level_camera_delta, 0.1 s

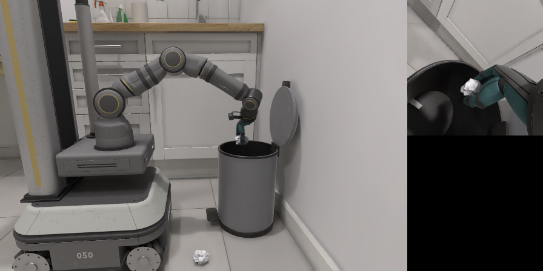R 156 269 987, -1 100 0, -7 0 100, 26, tips 12 19 105, 18 59 106, 3 56 106. Camera 638, 0 24 97, 100 1 0

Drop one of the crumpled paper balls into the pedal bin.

R505512497500500499523t500484501i500518501m500520501
